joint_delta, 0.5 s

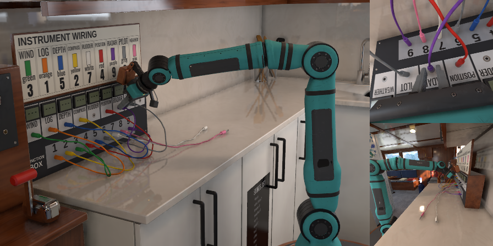R joints -20 -4 100 -31 39 41, 794 181 161, 76 -5 -64, 7 100 0, 23. Camera -210 1647 541, 44 -86 -25, -89 -45 -2

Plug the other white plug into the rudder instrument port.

R474449519423597624500
